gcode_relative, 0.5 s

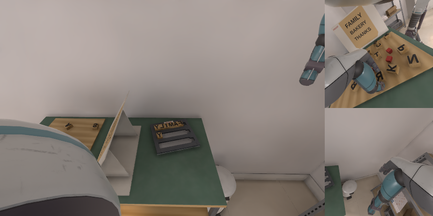R 597 76 1374, 0 0 -100, 100 0 0, 119, tips 21 -14 152, 30 130 154, 6 130 155. L -47 875 854, 3 -1 -100, -75 66 -3, 21, tips 22 -29 153, 23 -86 155, 9 -54 92. Base. Camera 153 65 1493, 53 60 -60, 75 -66 0

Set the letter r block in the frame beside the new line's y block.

T2 G91 G1 X3.3 Y-1.6 Z19.1 A0.0 B0.0 C0.8 S3.7
T2 M100 (thumb) 2.0 -17.8 -4.9
T2 M100 (index) 2.8 18.2 -5.0
T2 M100 (middle) 0.1 0.4 -7.3
